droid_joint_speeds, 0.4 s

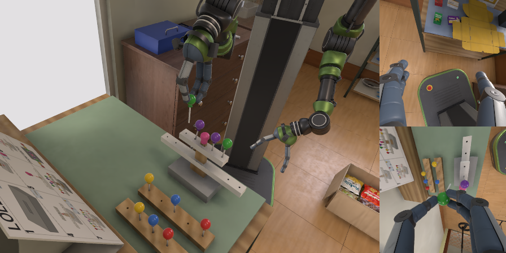R joints -6 3 131 -18 -77 -154, 549 -207 1103, 36 4 -93, -87 38 -32, 14, tips 0 -17 144, 12 15 146, -12 15 146. L joints 0 -30 85 65 -67 23, 255 83 705, 44 -33 -83, -38 -91 16, 126, tips 0 75 145, 12 -74 147, -12 -74 147. Torso joints 710. Base. Camera 1063 -89 1455, -74 -16 -65, -29 95 10

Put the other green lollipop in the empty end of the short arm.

[0.05, -0.40, -0.02, -0.02, 0.40, 0.15, 1.00, 0.000, 0.000, 0.000, 0.000, 0.000, 0.000, 0.000, 0.000, 0.000, 0.00, 0.00, 0.00, 0.00, 0.00, 0.00, 0.00, 0.000, 0.000, 0.000, 0.000, 0.000, 0.000, 0.000, 0.000, 0.000, 0.000, 0.000, 0.000, 0.000]
